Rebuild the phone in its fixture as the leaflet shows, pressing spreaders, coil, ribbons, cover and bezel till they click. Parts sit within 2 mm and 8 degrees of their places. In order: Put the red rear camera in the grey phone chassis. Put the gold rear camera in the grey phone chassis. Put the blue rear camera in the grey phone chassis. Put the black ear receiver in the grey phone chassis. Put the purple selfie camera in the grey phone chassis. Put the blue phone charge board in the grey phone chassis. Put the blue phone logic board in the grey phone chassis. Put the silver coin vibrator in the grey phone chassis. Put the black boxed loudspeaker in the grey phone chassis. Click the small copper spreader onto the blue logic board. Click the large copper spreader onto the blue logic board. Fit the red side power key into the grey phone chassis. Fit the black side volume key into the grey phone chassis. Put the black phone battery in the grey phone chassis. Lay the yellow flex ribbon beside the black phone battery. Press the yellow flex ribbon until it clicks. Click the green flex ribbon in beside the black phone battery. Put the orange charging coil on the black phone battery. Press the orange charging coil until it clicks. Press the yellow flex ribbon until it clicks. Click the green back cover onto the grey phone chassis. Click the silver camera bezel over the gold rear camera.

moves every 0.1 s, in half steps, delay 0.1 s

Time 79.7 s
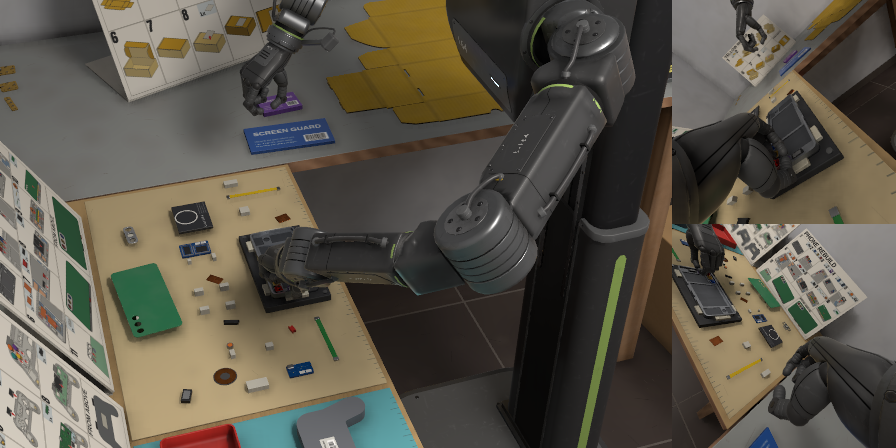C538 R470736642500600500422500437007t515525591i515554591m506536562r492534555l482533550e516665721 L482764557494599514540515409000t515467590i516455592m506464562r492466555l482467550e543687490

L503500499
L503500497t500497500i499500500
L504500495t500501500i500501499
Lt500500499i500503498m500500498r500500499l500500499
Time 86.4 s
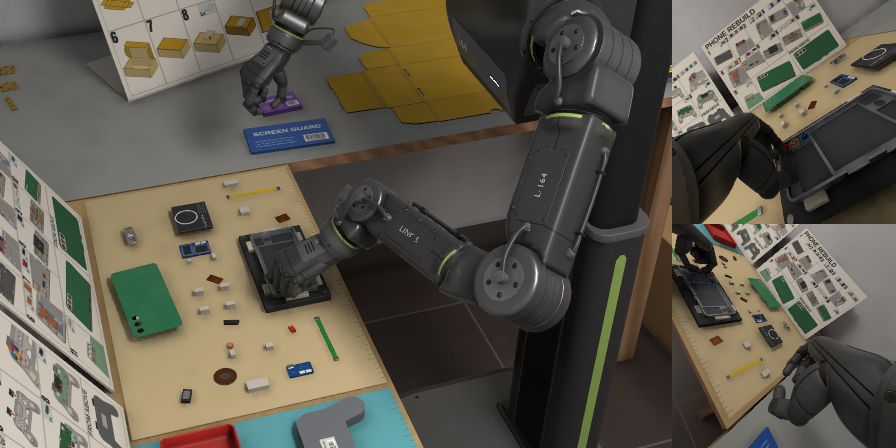C538 R470736642500600500422500437007t515525591i515554591m506536562r492534555l482533550e516665721 L482764556480597511593516534000t515469590i515453592m506464560r492466553l482467548e558713499

L504498495
hold
Li500499500m500500501
Lt500502501m500500502r500500502l500500501
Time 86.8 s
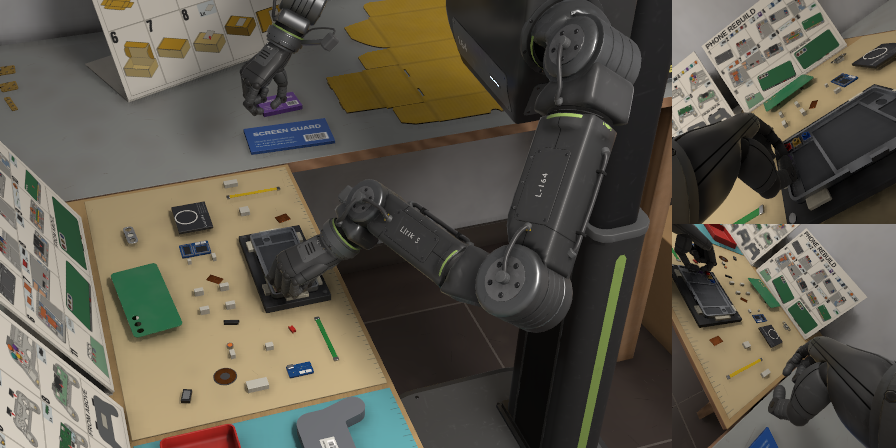C538 R470736642500600500422500437007t515525591i515554591m506536562r492534555l482533550e516665721 L482764556480597511593515534000t515468590i516454591m506464559r492466552l482467548e558713499

Lt499503501i499496500
Lm499500502l500500501
Li500498500r500500502l500500501
Lt500501500l500500501
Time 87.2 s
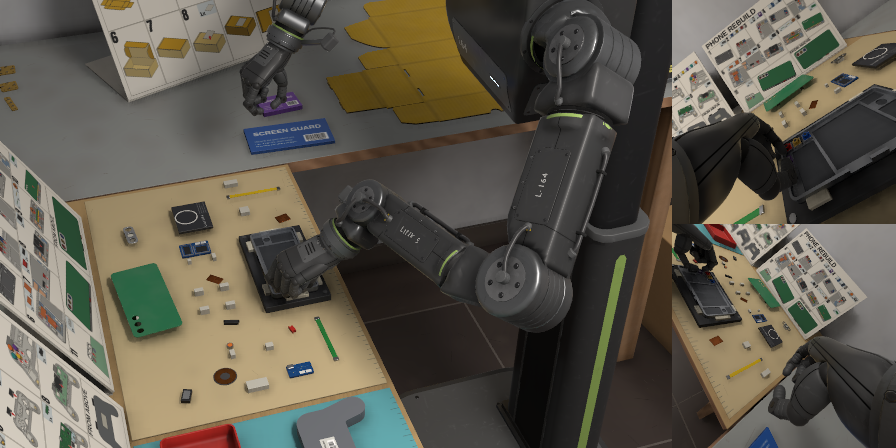C538 R470736642500600500422500437007t515525591i515554591m506536562r492534555l482533550e516665721 L482764556480597511593515534001t514470590i515451591m505464562r492466555l482467549e558713499

L503492499r500500501
L501484498499500497500
L499474496494500492500
L500468494490500480500
L500468492486500472500
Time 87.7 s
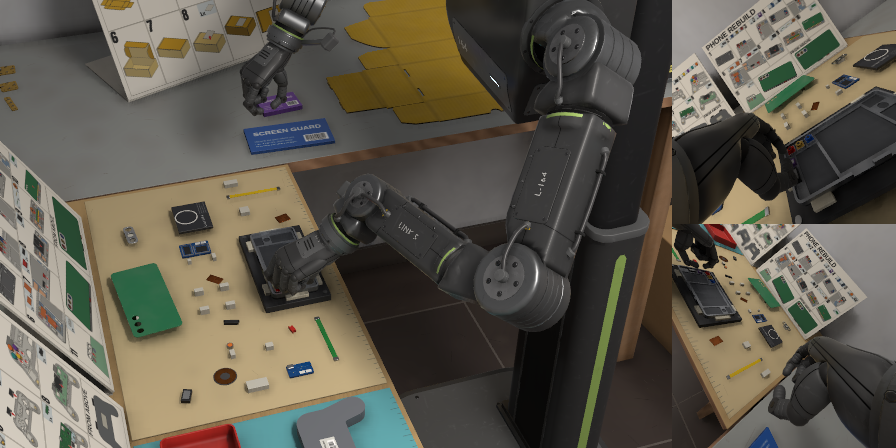C538 R470736642500600500422500437007t515525591i515554591m506536562r492534555l482533550e516665721 L482760555484598508593512534001t514471590i515451591m505464562r492466556l482467550e556711499

L501470498486502471500e434454496
L501474496487502475500e407406483
L502482492490500484500e419408483
Le449434488
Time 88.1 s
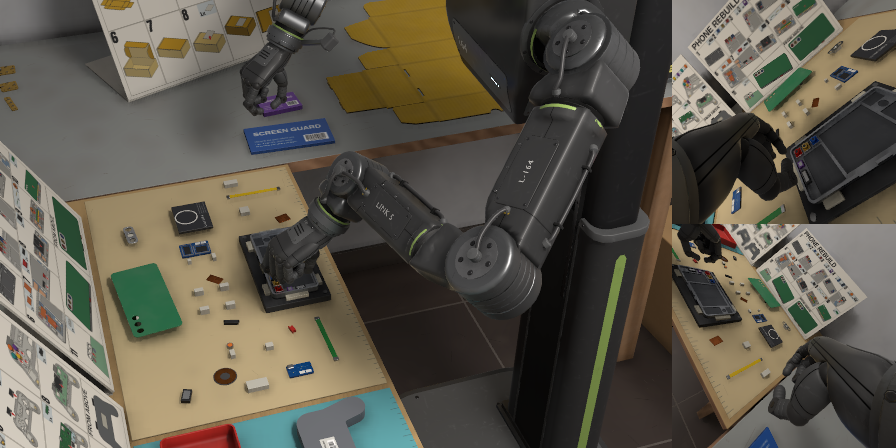C538 R470736642500600500422500437007t515525591i515554591m506536562r492534555l482533550e516665721 L482756555498600501595502532001t514471590i515451591m505464562r492466556l482467550e544701497

hold
hold
hold
L503500497t500501500i500499500
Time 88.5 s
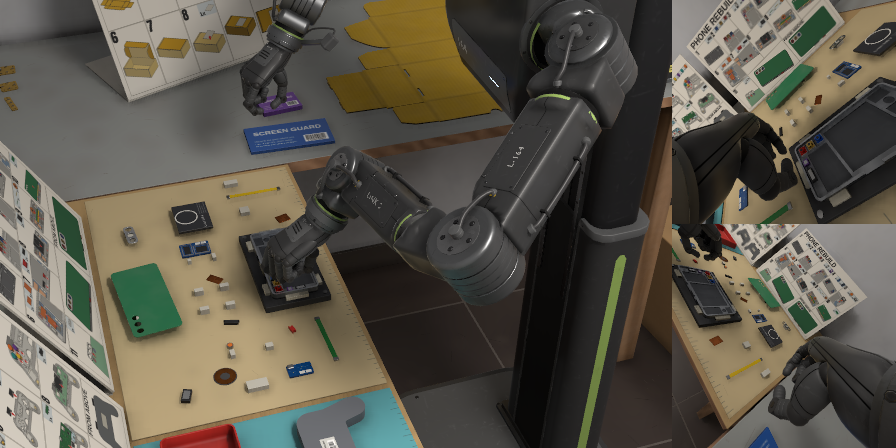C538 R470736642500600500422500437007t515525591i515554591m506536562r492534555l482533550e516665721 L483756554499600500594501533001t514471590i515451591m505464562r492466556l482467550e542697496

L503502482t500506500i499494500
L506502462t499512501i498488500
L511502432t499513501i498486500
L514504402t499510501
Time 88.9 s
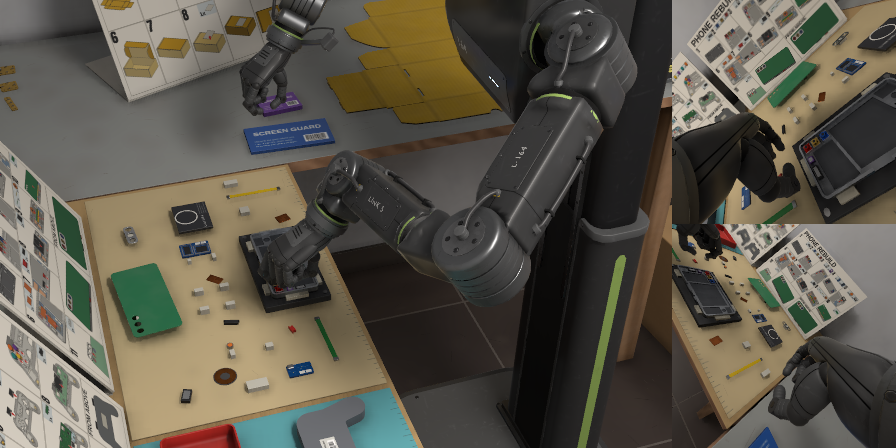C538 R470736642500600500422500437007t515525591i515554591m506536562r492534555l482533550e516665721 L483756549500600500594500533017t514481591i514439592m505464562r492466556l482467550e545696493

L517506379500498500500t499505499
L516508367e578456445
L517508367e574454452
L515510377
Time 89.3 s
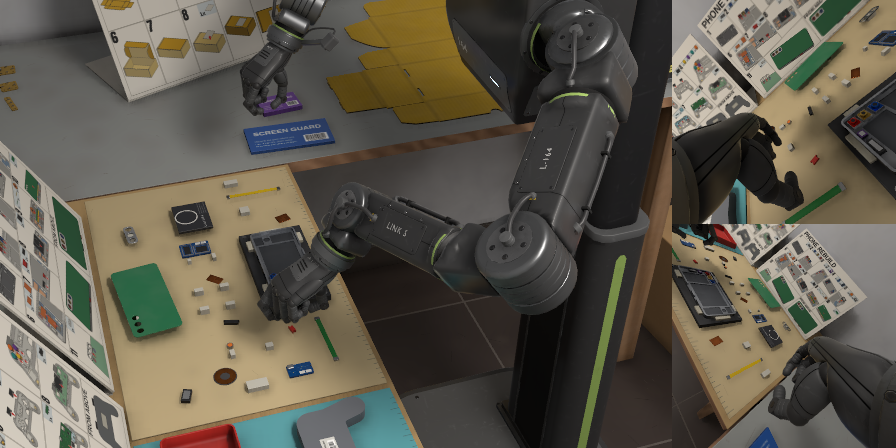C538 R470736642500600500422500437007t515525591i515554591m506536562r492534555l482533550e516665721 L486758528500600500594500534024t513486590i513435591m505464562r492466556l482467550e558689484

L513518410
L508526446
L505522476
hold
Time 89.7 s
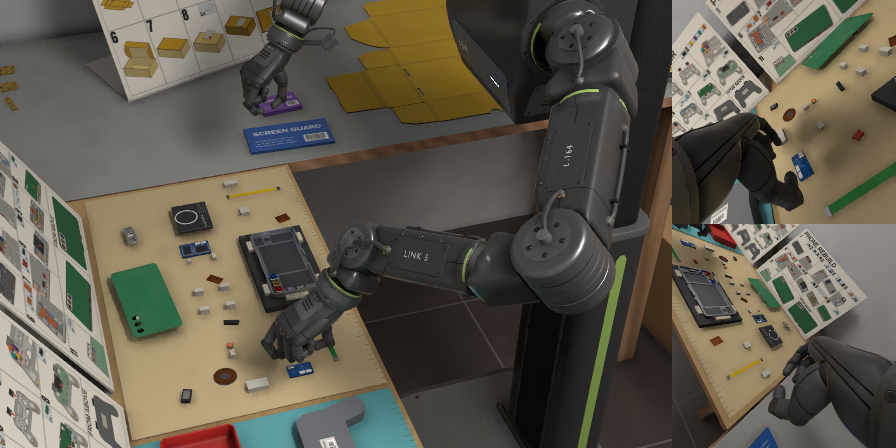C538 R470736642500600500422500437007t515525591i515554591m506536562r492534555l482533550e516665721 L487761517500600500594500534024t513486590i513435591m505464562r492466556l482467550e564687481

hold
hold
hold
L500510506
L499522510500498500500
